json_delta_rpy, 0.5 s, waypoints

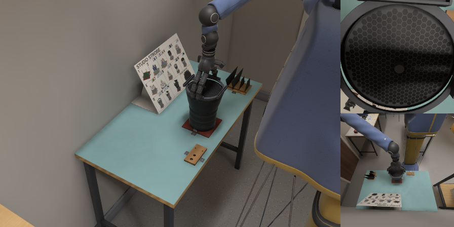R 574 -340 1010, 1 1 -100, 0 100 1, 152, tips 0 -105 168, 15 105 168, -15 105 168. Base. Camera -36 996 2070, 40 -65 -65, -85 -52 0

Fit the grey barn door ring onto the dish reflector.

{"arm": {"position": {"x": -0.8, "y": 0.4, "z": -11.5}, "thumb": {"thumb_x": 0.0, "thumb_y": 32.8, "thumb_z": 12.4}, "index": {"index_x": 0.0, "index_y": -24.7, "index_z": 10.2}, "middle": {"middle_x": 0.0, "middle_y": -24.8, "middle_z": 9.8}}, "base": {"forward": 0.1, "left": 0.0, "turn_left": 0.0}}
